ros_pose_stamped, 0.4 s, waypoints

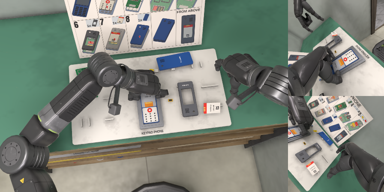R 506 -223 121, 0 0 -100, 95 32 0, 55, tips 15 -4 124, 15 89 124, 6 43 74, -10 40 67, -22 39 60. L 510 3 29, -7 -2 -100, 5 100 -3, 30, tips 16 -16 107, 16 -78 108, 6 -43 74, -10 -40 66, -22 -39 59. Base. Camera 250 44 892, 30 -3 -95, -13 -99 -1
right_pose: {position: {x: 0.5065, y: -0.2233, z: 0.1207}, orientation: {x: -0.582, y: -0.814, z: 0.000, w: 0.001}}
right_gripper: {position: 0.0551}
right_thumb: {thumb_x: 0.0152, thumb_y: -0.0036, thumb_z: 0.1243}
right_index: {index_x: 0.0152, index_y: 0.0894, index_z: 0.1237}
right_middle: {middle_x: 0.0061, middle_y: 0.0434, middle_z: 0.0744}
right_ring: {ring_x: -0.0097, ring_y: 0.0399, ring_z: 0.0666}
right_little: {little_x: -0.0216, little_y: 0.0392, little_z: 0.0596}
left_pose: {position: {x: 0.5104, y: 0.0025, z: 0.0291}, orientation: {x: -0.026, y: -0.999, z: 0.012, w: 0.033}}
left_gripper: {position: 0.0299}
left_thumb: {thumb_x: 0.0157, thumb_y: -0.0157, thumb_z: 0.1071}
left_index: {index_x: 0.0159, index_y: -0.0779, index_z: 0.1078}
left_middle: {middle_x: 0.0061, middle_y: -0.0433, middle_z: 0.0740}
left_ring: {ring_x: -0.0098, ring_y: -0.0399, ring_z: 0.0659}
left_little: {little_x: -0.0216, little_y: -0.0390, little_z: 0.0593}
base: {forward: 0.0000, left: 0.0000, turn_left: 0.000}

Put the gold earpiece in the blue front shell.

right_pose: {position: {x: 0.5059, y: -0.1938, z: 0.0991}, orientation: {x: -0.614, y: -0.789, z: -0.008, w: 0.007}}
right_gripper: {position: 0.0380}
right_thumb: {thumb_x: 0.0153, thumb_y: 0.0064, thumb_z: 0.1206}
right_index: {index_x: 0.0164, index_y: 0.0717, index_z: 0.1078}
right_middle: {middle_x: 0.0061, middle_y: 0.0437, middle_z: 0.0741}
right_ring: {ring_x: -0.0097, ring_y: 0.0399, ring_z: 0.0663}
right_little: {little_x: -0.0214, little_y: 0.0392, little_z: 0.0595}
left_pose: {position: {x: 0.5337, y: 0.0659, z: 0.0646}, orientation: {x: 0.032, y: -0.999, z: 0.008, w: 0.019}}
left_gripper: {position: 0.0301}
left_thumb: {thumb_x: 0.0149, thumb_y: -0.0159, thumb_z: 0.1070}
left_index: {index_x: 0.0157, index_y: -0.0781, index_z: 0.1078}
left_middle: {middle_x: 0.0061, middle_y: -0.0433, middle_z: 0.0741}
left_ring: {ring_x: -0.0098, ring_y: -0.0399, ring_z: 0.0657}
left_little: {little_x: -0.0214, little_y: -0.0389, little_z: 0.0593}
base: {forward: 0.0000, left: -0.0002, turn_left: 0.000}
